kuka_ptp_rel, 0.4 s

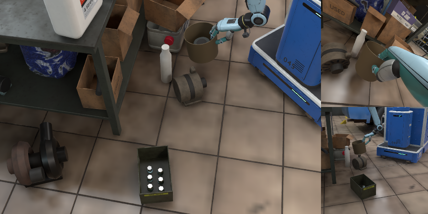R joints 53 48 68 85 1 -68 6, 517 -323 232, 14 -10 -98, 52 -84 16, 0, tips 23 70 136, 25 82 150, 5 83 151, -15 91 146, -34 89 130. Camera 1464 653 1604, -29 -49 -82, -83 56 -4

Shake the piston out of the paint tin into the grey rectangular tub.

PTP_REL {A1 -13.56, A2 -7.69, A3 0.34, A4 7.45, A5 8.39, A6 0.62, A7 11.11}
